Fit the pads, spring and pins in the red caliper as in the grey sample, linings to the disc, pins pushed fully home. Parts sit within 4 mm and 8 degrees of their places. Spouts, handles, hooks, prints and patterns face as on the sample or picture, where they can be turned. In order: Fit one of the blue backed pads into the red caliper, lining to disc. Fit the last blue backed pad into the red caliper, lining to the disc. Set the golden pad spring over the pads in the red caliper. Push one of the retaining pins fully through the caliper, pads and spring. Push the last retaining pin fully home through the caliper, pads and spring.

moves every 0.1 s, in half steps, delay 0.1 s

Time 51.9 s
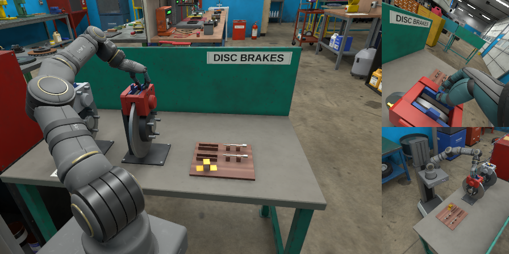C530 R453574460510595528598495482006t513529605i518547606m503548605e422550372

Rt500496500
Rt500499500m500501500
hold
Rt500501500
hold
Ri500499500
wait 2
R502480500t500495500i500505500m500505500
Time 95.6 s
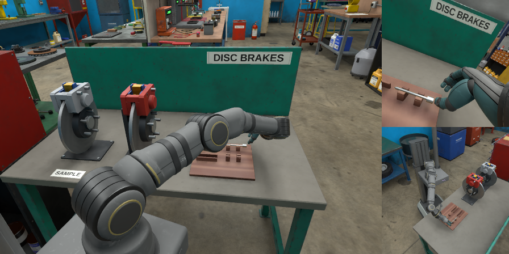C530 R556634457463588530534482592025t512521604i518558605m504558605e506574374

hold
R500500500
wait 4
R496512501
R490524501
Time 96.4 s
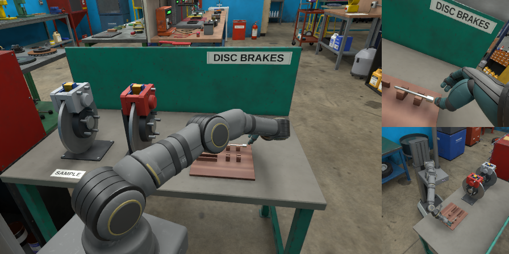C530 R556634457463588531535482592025t512521604i518558605m504558605e506575374

R484536502500502502500
R482538504t500502500i500498500m500497500
R484534502t500504500i500496500m500495500
R486528502
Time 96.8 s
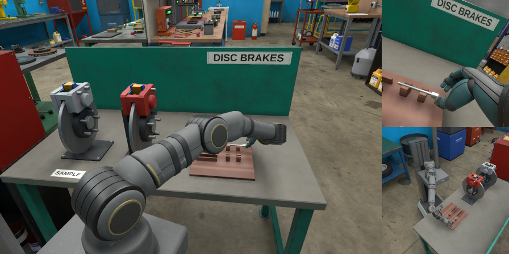C530 R554640457463588531535482592023t513521604i518557605m504557605e506576375

R490518501t500504500i500496500m500495500
R494510501t500503500i500496500m500495500
Rt500503500i500496500m500495500
Rt500503500i500496500m500495500
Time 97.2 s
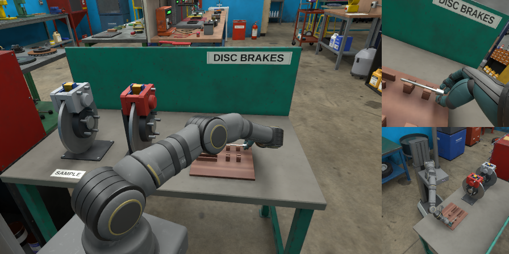C530 R553643457463588531536482592013t513526604i518552605m504551605e506576375

Rt500503500i500496500m500495500
Rt500501500m500495500
Rt500498500i500501500m500495500
Rt500503499i499498499m500500499
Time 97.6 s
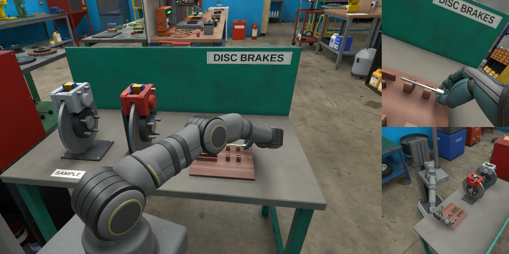C530 R553643457463588531536482592008t513527604i518550606m504545606e505577375

Rt501509498i499495498m500500499
Rt500507499i500495499m500500499
Rt500505499i500496499m500498499
Ri500495499
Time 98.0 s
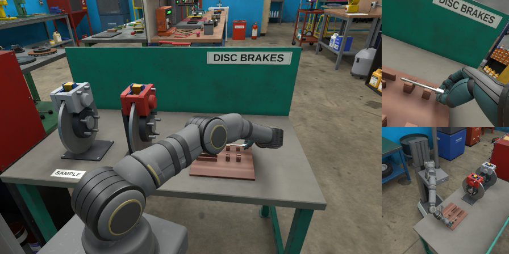C530 R553643457463588531536482592006t512528604i518550606m504545605e505577375

R500496500
R500482500m499500500
R500462500
R494438499
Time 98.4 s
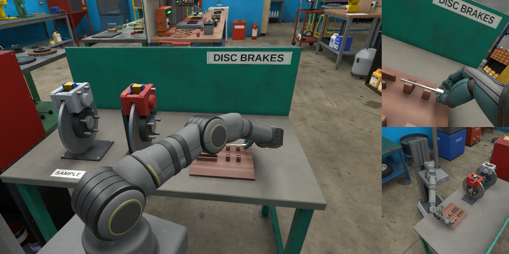C530 R553642457463588531536482592006t512528604i518550606m503543604e505576375

R486422498t501503499m501501500e474430505
R463412493
R440406487500500502500
R417402482t502504499
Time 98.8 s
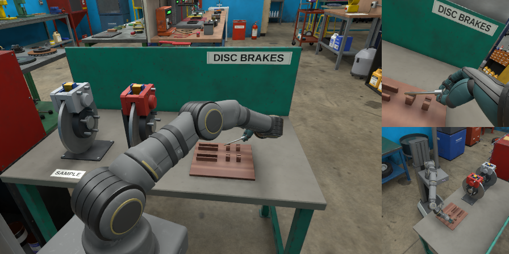C530 R550631457463588531536482592007t512528604i518549606m504544604e503567376

R400400478501500504500t502506499m500499500
R392400477499500504500t502507498i499495498
R390398476499500504500
R388398476499500504500t501507498i499494498m500499500
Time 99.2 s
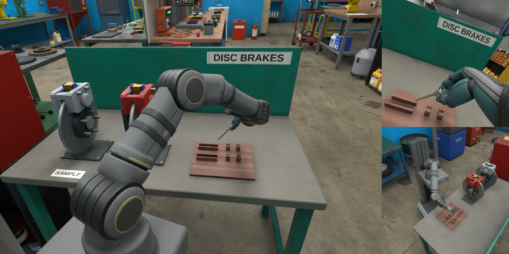C530 R535615454462587532537482591006t513528604i518549606m504544604e492547373

R390398478501500504500
R390398478501500504500i500493498
R390400478501500504500
R392400477499500504500
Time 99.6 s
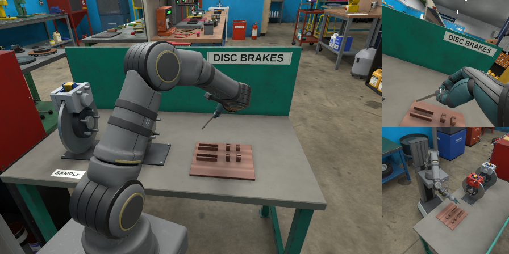C530 R518600451461586532537483591005t512528604i518549606m504543604e480531365

R392402477499500506500
R401416482
R410432487
R421454494
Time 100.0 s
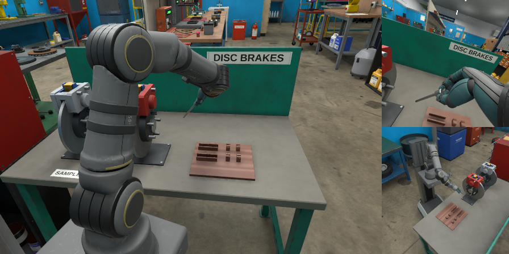C530 R502585447459585532538484591005t512528604i518549606m504543604e470522352

R430470501t502506499i499494498
R442482503t502503499i500496498
R452492506
R464496505m500501500
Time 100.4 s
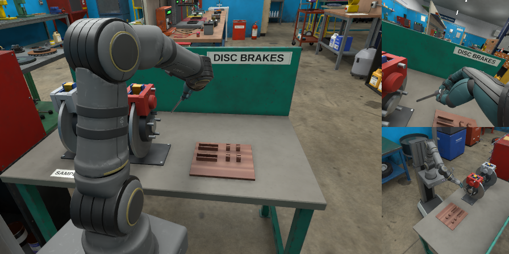C530 R491580447459585532538484591006t513528604i518549605m504543604e465519345

R472500504i499496499
R478500505
R480500504
R480500504
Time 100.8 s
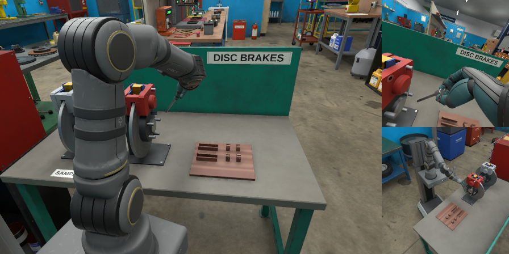C530 R486580448459585532538484591007t513528604i518550605m504544604e464518343

R482498502
R486498502
hold
hold
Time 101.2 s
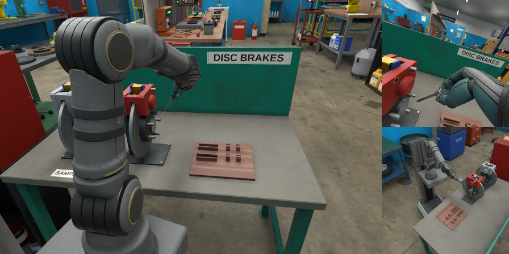C530 R483580448459585532538484591007t513528604i517550605m504544604e464518343

hold
hold
R502500500
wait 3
Rt500505499i500495498m500499500
hold
hold
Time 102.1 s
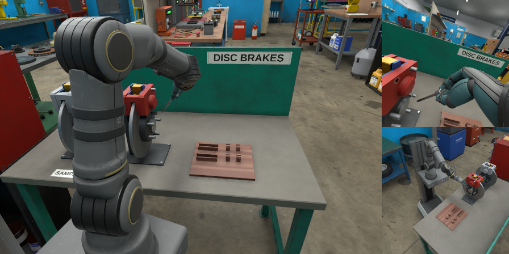C530 R483580448459585532538484591007t513528604i517549605m504544604e464518343

Ri500495499
hold
hold
R502498502494504501500
